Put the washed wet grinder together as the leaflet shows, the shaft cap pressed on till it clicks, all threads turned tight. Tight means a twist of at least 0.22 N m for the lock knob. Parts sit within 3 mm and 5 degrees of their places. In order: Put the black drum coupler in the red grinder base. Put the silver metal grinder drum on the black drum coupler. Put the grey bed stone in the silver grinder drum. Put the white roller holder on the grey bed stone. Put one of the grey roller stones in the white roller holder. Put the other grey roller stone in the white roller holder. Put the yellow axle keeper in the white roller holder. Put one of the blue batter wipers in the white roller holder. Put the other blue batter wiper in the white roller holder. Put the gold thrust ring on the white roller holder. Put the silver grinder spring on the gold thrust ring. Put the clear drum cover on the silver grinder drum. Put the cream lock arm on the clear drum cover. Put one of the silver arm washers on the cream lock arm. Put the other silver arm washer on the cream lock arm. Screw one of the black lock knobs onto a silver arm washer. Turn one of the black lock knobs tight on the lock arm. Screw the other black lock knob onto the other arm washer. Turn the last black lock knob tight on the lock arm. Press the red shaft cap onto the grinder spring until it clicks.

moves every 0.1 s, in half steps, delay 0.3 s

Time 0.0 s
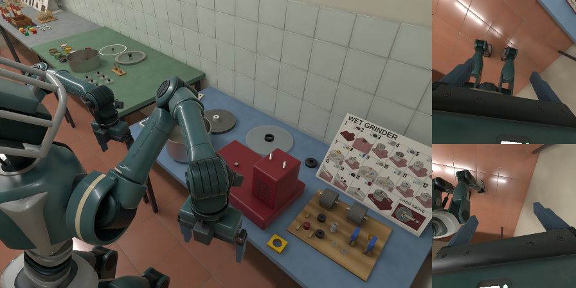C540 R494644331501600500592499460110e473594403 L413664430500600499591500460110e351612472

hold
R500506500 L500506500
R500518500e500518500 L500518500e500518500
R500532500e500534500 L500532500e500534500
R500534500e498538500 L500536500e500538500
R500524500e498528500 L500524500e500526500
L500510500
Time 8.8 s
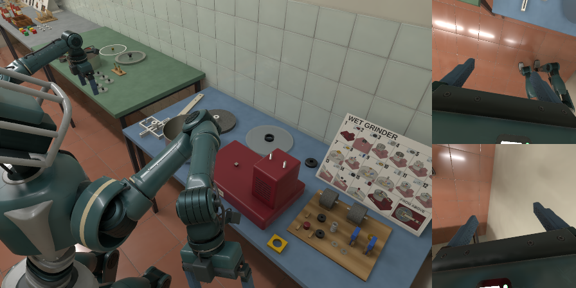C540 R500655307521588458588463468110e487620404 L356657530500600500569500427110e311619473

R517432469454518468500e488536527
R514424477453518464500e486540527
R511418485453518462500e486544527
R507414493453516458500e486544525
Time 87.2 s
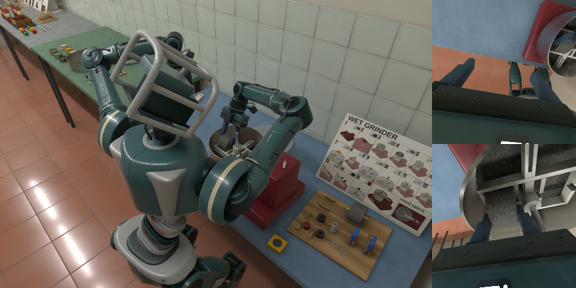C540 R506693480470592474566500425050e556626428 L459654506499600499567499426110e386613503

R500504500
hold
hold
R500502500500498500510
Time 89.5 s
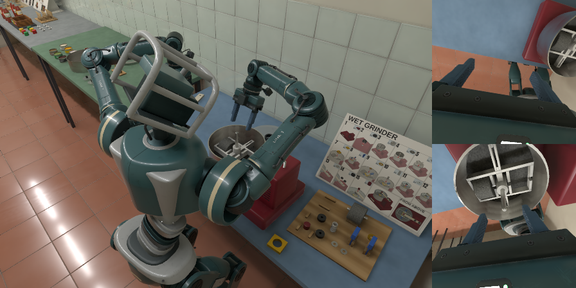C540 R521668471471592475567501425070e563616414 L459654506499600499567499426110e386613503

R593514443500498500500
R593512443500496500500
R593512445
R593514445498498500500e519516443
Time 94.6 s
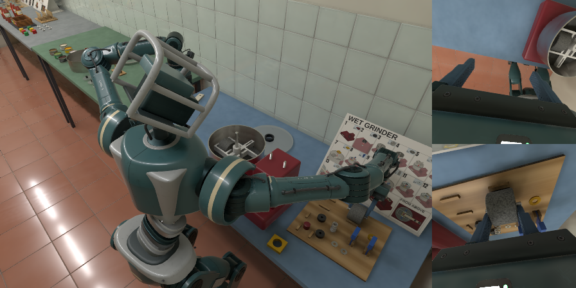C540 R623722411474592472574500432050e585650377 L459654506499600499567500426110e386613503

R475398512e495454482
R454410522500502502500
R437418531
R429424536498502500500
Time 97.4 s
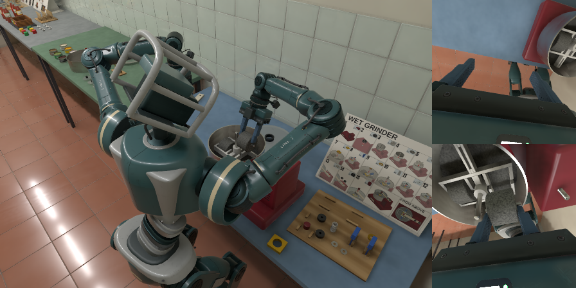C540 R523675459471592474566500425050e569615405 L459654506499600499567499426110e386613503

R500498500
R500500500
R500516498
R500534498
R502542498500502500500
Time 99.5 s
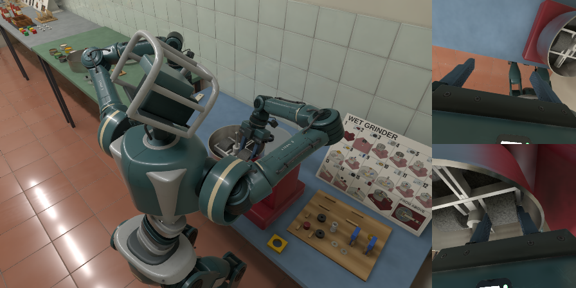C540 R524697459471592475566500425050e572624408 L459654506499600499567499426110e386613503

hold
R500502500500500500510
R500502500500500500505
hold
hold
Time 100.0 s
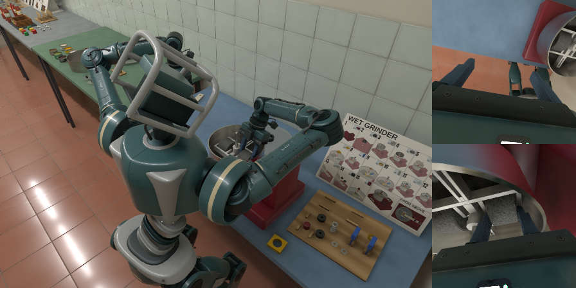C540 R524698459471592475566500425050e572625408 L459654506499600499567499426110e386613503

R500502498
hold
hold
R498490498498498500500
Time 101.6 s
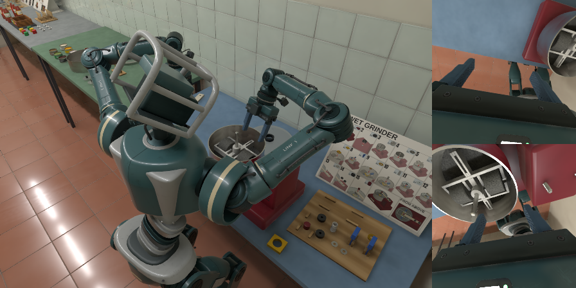C540 R529668455468592479556500417076e572613396 L459654506499600499567499426110e386613503

R563500465500534500500
R563500465500534498500
R563502465498536498500
R565506467498536500500
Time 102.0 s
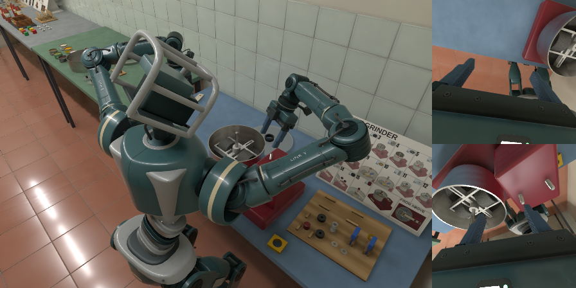C540 R543668448463592488533501405076e577616381 L459654506499600499567499426110e386613503

R565510467500534500500e503520442
R565514465500534500500e501522442
R565516465500536500500e500526446
R565520465500536500500e498528450
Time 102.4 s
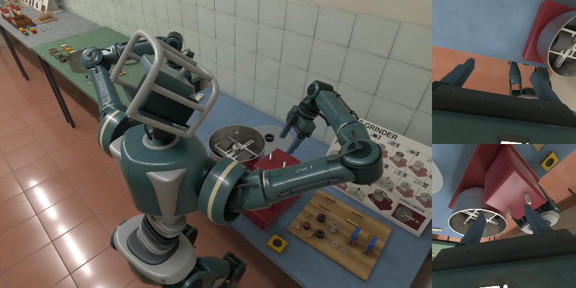C540 R557668441461592498507500400076e580620367 L459654506499600499567499426110e386613503

R561520469500532498500e499532458
R538514481500520498500
R513506493
hold
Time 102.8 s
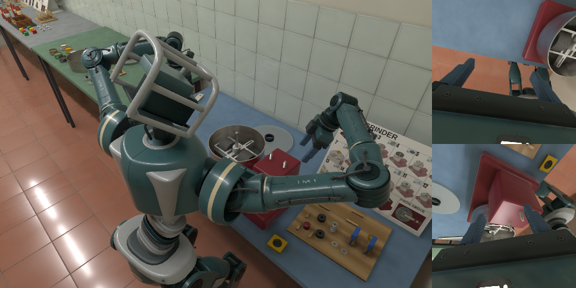C540 R571672433461592508481501402076e580626355 L459654506499600499567499426110e386613503

hold
B500500499
B497504492
B493511480
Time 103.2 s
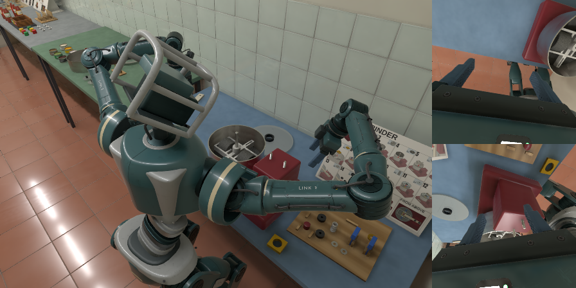C540 R576674431463592512472501404076e580629351 L459654506499600499567499426110e386613503

B489518465
R498498500 B486525452
B483530442
B481533437
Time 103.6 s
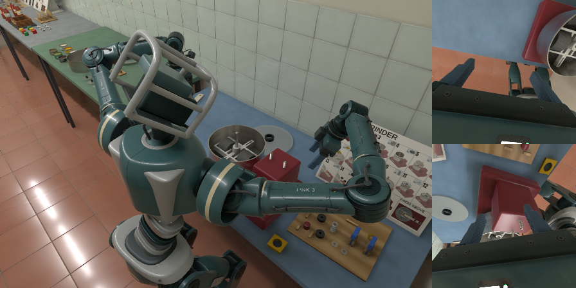C540 R575674428463592513470501405076e576629348 L460654506499600499565500424110e386613505

B480535434
B480534436
B482531440
B485526449
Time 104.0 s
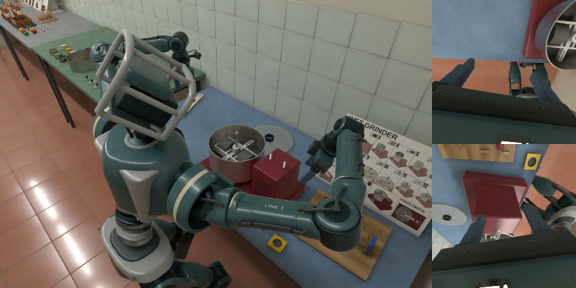C540 R565674410466592518455501411076e553629331 L464654506499600499552500415110e391613517

B488521460
B492513474
R500500500500500502500 B497506488
hold
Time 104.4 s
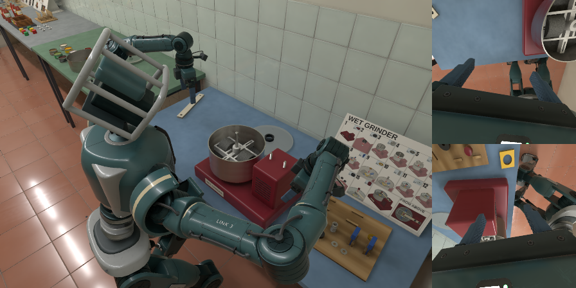C540 R550674393470592524439501421076e524629317 L467654505499600499536499407110e398613529

hold
hold
hold
hold
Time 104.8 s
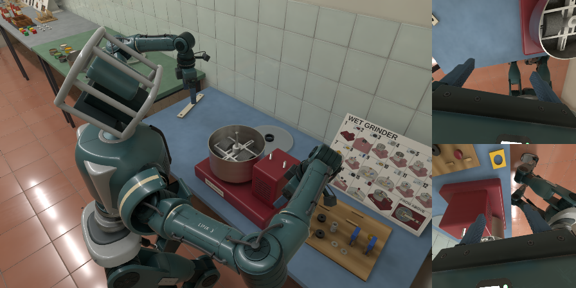C540 R545674389470592526435501424076e516629315 L469654505499600499532500405110e401613532

hold
R500548498
R500594496
R502616494500502500500
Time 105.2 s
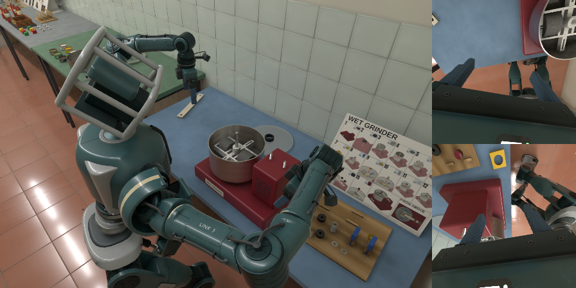C540 R546674389470592526436501423076e517629315 L469654505499600499532499405110e401613532

R502614496
R500614496
R502614494e510542503
R502610494
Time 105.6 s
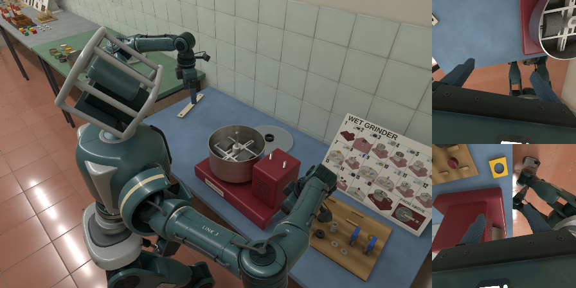C540 R546696388470592526435500424076e518636314 L469654505499600499532499405110e401613532

R502600496500502498500
R502574498
R500548498
R500522500
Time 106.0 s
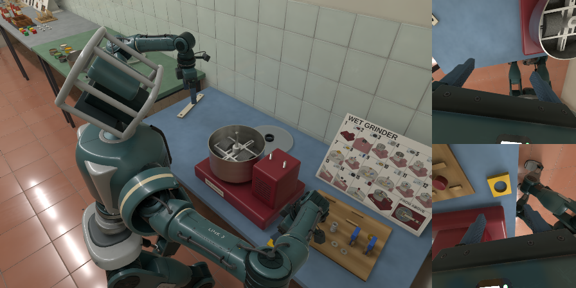C540 R546717387470592526435500424076e520642315 L469654505499600499532499405110e401613532

hold
hold
R500500500
R500504500
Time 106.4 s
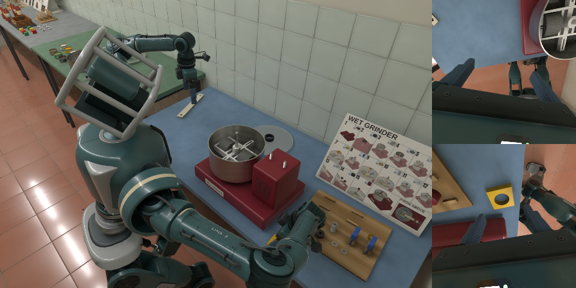C540 R546726387471592526435501424076e521645317 L469654505499600499532499405110e401613532

R500520500
R500538500
R500548500502502502500
R500546502
R500534502
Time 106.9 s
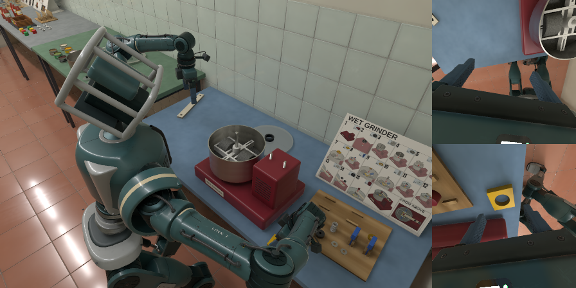C540 R546727387471592526435501424076e522646317 L469654505499600499532499405110e401613532

R500520500
R500510500
hold
hold
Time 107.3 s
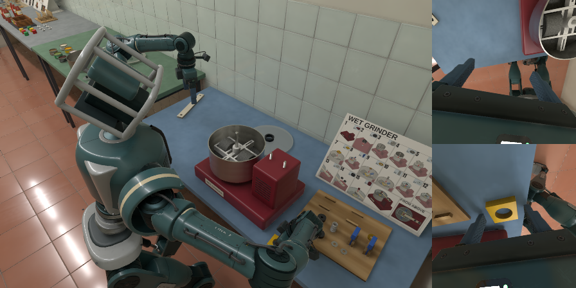C540 R546737387471592527434501425076e524649320 L469654505499600499532499405110e401613532

R500500500500500498460
R500500500500500498460
R502500500500500500460
R502500500500500500460
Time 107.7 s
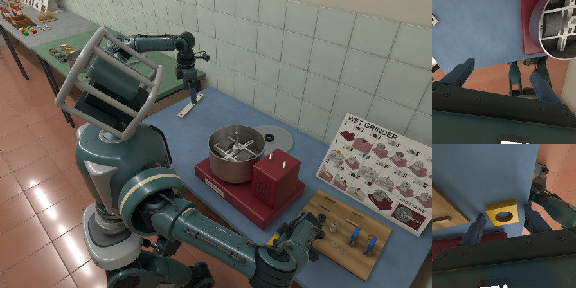C540 R546738387471592527434501425076e524650320 L469654505499600499532499405110e401613532

R500500502500500500460
R500500500500500500490
R500500500500500500490
R500500500500500500490
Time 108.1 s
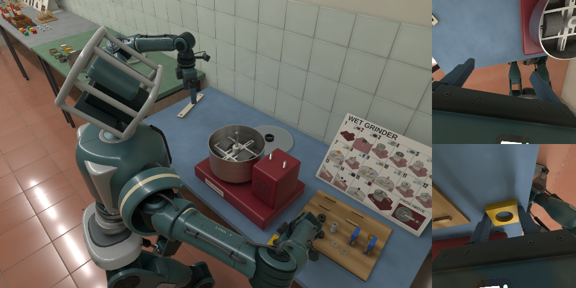C540 R547738387471592526434501425051e524650320 L469654505499600499532499405110e401613532

hold
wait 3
R500470500
R500436500
R500410500
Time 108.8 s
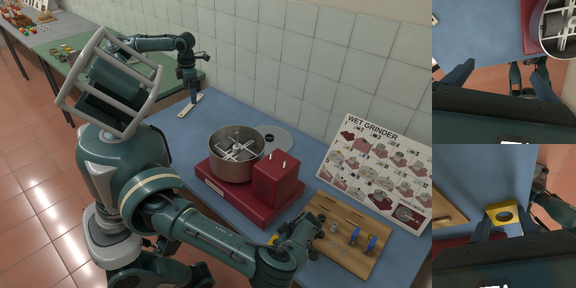C540 R546738387471592526434501425051e524650320 L469654505499600499532499405110e401613532

R500398502
R498394504
R497394508e487472487
R495394512e492468495
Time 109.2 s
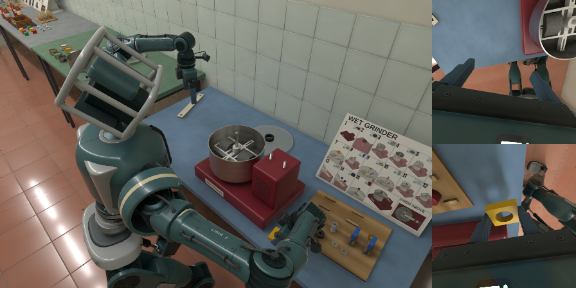C540 R546724387472592527434501425051e521646317 L469654505499600499532499405110e401613532

R495394516
R493394517500502502500
R492396519
R490406529
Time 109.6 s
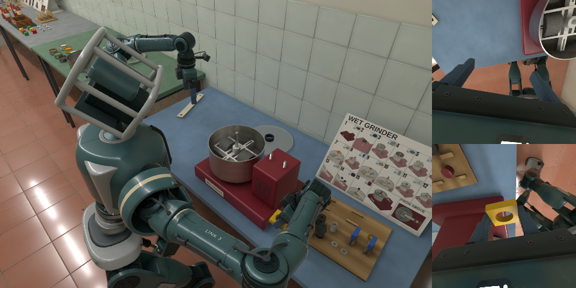C540 R546701389471592527434501425051e518641314 L469654505499600499532499405110e401613532

R485418543
R477440564500502500500e517462535
R469462582500504500500e522462546
R464474593500506500500e526464556
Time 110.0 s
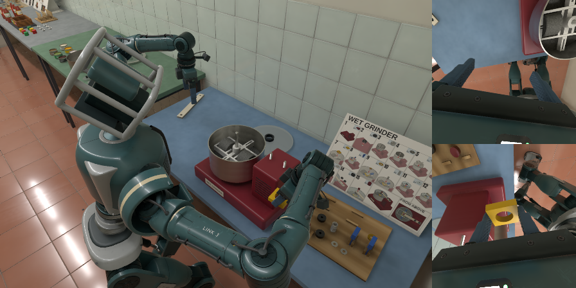C540 R543679394471592527433501426051e519635315 L469654505499600499532499405110e401613532

R464478599502506500500e527470564
R464480601502504500500e524468570
R464482599502504500500e520466576
R464484599502506500500
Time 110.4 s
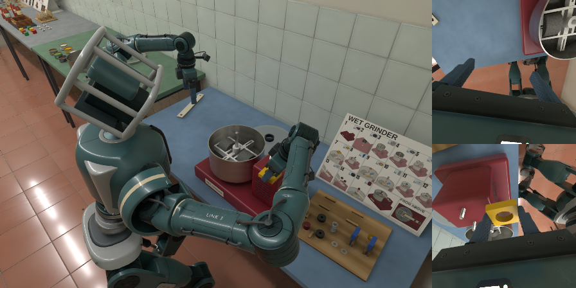C540 R537671412472592527431501428051e524627326 L469654505499600499532500405110e401613532

R462488601502506500500
R462490601500504500500
R464490601500504500500
R464490601502506500500e499478592
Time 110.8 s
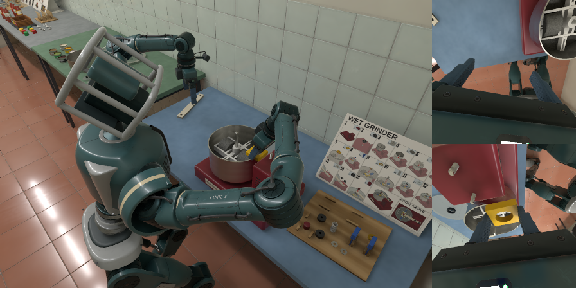C540 R528667434473592529428501430051e528620342 L469654505499600499532500405110e401613532

R464492601502506500500e491478592
R466494594
R470498580502504500500
R482514547
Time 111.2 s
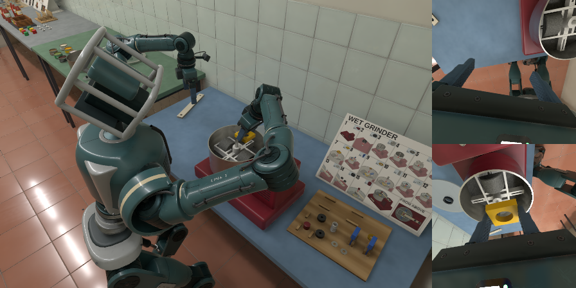C540 R520665456474592530426500433051e529616362 L469654505499600499532500405110e401613532

R495526516
R502520500
hold
hold
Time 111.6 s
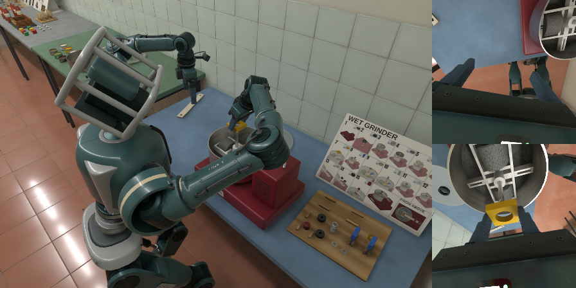C540 R514667469474592531425501434051e527615377 L469654505499600499532499405110e401613532

hold
R500520500
R500540500
R500550500
R502546500e504510504
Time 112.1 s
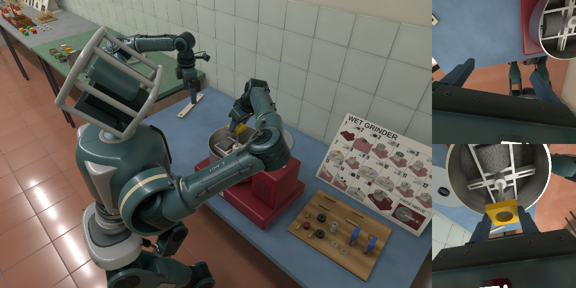C540 R515668469474592531425501434051e527616377 L469654505499600499532499405110e401613532

R500548500498500498500e504510506
R500548500e506516506
R500548500e506518506
R500546500500502500500
